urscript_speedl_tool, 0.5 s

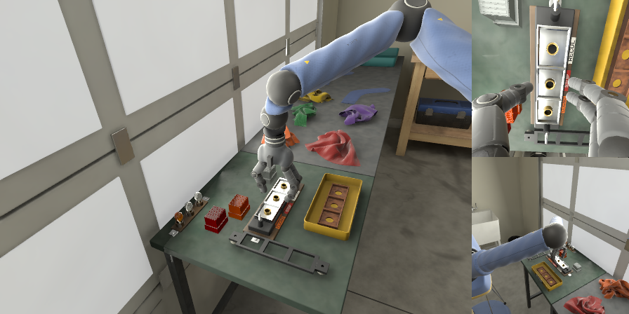R 81 595 769, 0 100 0, 88 0 -47, 64, tips 0 -44 177, 15 42 178, -15 43 178. Base. Camera 1465, -4 51 86, 100 9 0

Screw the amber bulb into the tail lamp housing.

speedl(in_tool([-0.024, -0.029, -0.037, 0.00, 0.00, -0.07]), a=5)
rq_move(158)
set_thumb([0.000, 0.009, 0.000])
set_index([0.000, -0.008, 0.000])
set_middle([0.000, -0.008, 0.000])
set_base([0.000, 0.000, 0.000])
